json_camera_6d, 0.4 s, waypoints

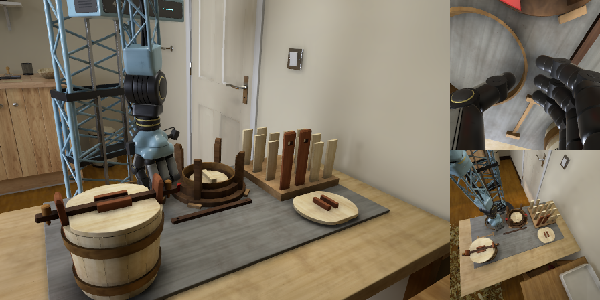R -197 109 850, -3 94 35, 77 24 -59, 26, tips 0 -26 176, 30 23 178, 0 23 178, -30 24 178. Base. Camera 471, 3 -94 -34
{"arm": {"position": [-0.197, 0.109, 0.850], "rotation": [0.637, -0.251, 0.729, 0.770, 0.240, -0.591], "gripper": 0.026, "thumb": [0.000, -0.026, 0.176], "index": [0.030, 0.023, 0.178], "middle": [0.000, 0.023, 0.178], "ring": [-0.030, 0.024, 0.178]}, "base": [0.000, 0.000, 0.000]}

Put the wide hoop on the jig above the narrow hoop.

{"arm": {"position": [-0.197, 0.146, 0.864], "rotation": [0.648, -0.242, 0.722, 0.761, 0.243, -0.601], "gripper": 0.026, "thumb": [0.000, -0.027, 0.175], "index": [0.030, 0.024, 0.178], "middle": [0.000, 0.024, 0.178], "ring": [-0.030, 0.024, 0.178]}, "base": [0.000, 0.000, 0.000]}
